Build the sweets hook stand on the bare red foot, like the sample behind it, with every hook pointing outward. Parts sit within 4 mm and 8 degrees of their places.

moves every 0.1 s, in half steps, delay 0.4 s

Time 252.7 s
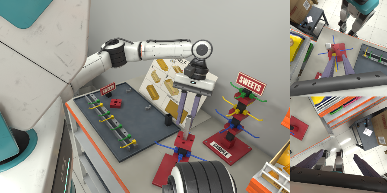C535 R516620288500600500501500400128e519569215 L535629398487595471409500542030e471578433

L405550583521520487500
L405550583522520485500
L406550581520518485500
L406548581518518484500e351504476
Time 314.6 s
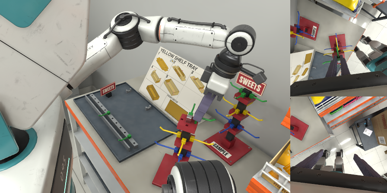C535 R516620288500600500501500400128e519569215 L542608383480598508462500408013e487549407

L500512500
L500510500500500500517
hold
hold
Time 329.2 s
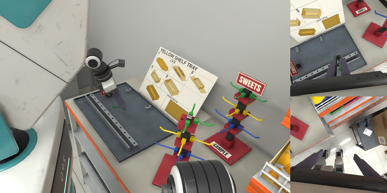C535 R516620288500600500501500400128e519569215 L480646443538592512530500405013e379593425

L577430418498530499500
L576430417500530500500
L576430417500530500500
L576430417500530500500
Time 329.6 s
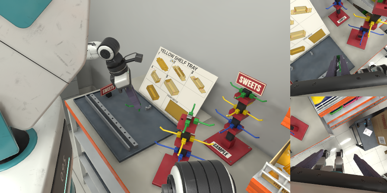C535 R516620288500600500501500400128e519569215 L497631425539592503507501400013e398589438

L575432419500530500500
L571436422500528500500e608448482
L563450431498524499500e587454477
L548468445498520499500
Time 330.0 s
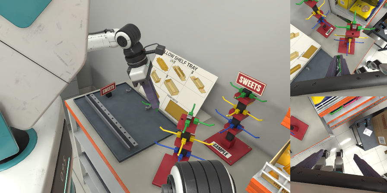C535 R516620288500600500501500400128e519569215 L514615407537593495485500401013e424580445

L530496467500512500500
L515516487
L503518497499502497500
L500510500
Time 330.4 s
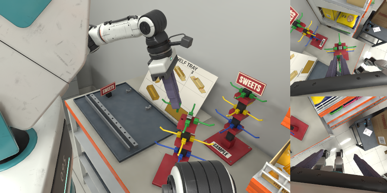C535 R516621288500600500501500400128e520569215 L528603391535593487465500406013e447570442

hold
hold
hold
hold
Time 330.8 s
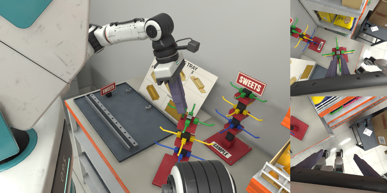C535 R516620288500600500501500400128e519569215 L531605388535593485461500408013e452569440

hold
L500502500
L500506500501500503500
L497510501
L500512500
L500512500
L500512500
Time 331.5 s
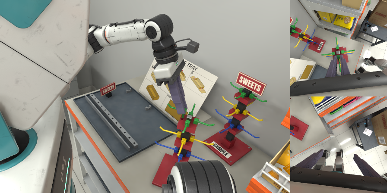C535 R516620288500600500501500400128e519569215 L531606388535593486461500408013e452570440

L500512500
L500512500
L499512502
L499512502
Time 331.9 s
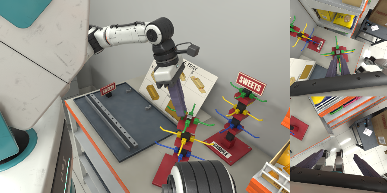C535 R516620288500600500501500400128e519569215 L531608388534593486461500408013e452570440

L500510500500500500517
L500508500
hold
hold
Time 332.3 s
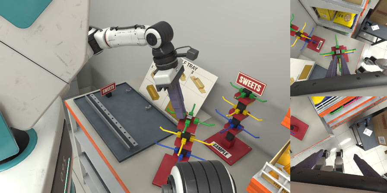C535 R516620288500600500501500400128e519569215 L531611388534593486461500408013e451571441

hold
hold
hold
hold
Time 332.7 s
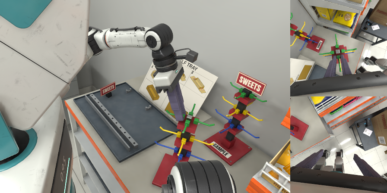C535 R516620288500600500501500400128e519569215 L531612388534593486461500408029e451572441

L492482503
L482462512500498500494
L464460537500490500500
L448470564499484497500
L436498590499476497500
L433524604499470497500
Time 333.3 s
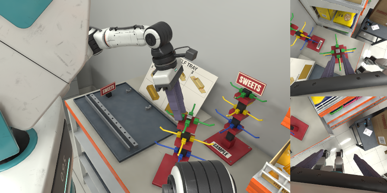C535 R516620288500600500501500400128e519569215 L530609389534593486462500408030e451572441

L435544609501468498500
L437550610501470498500
L437550610501470498500
L437550610501468498500e398542475
